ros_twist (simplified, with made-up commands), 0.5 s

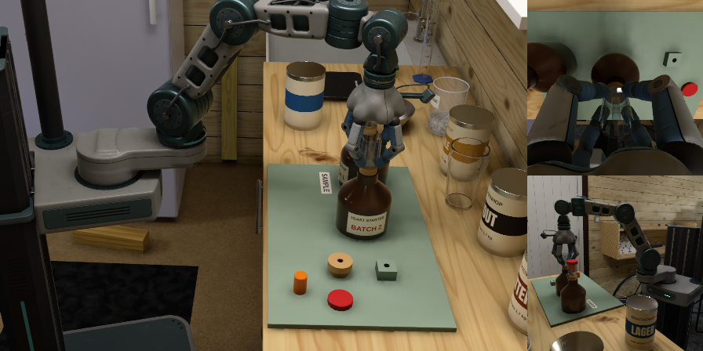R 563 -284 190, 0 0 -100, -86 -51 0, 32, tips 0 -25 155, 26 0 157, 0 26 156, -25 0 156. Base. Camera 31 -1419 938, 22 81 -55, 97 -25 3

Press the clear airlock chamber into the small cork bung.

twist: {linear: {x: -0.001, y: 0.000, z: 0.021}, angular: {x: 0.00, y: 0.00, z: 0.00}}
gripper: {position: 0.043}
thumb: {thumb_x: 0.000, thumb_y: -0.031, thumb_z: 0.011}
index: {index_x: 0.046, index_y: 0.000, index_z: 0.016}
middle: {middle_x: 0.000, middle_y: 0.045, middle_z: 0.016}
ring: {ring_x: -0.043, ring_y: 0.000, ring_z: 0.017}
cmd_vel: {linear: {x: 0.000, y: 0.000}, angular: {z: 0.000}}
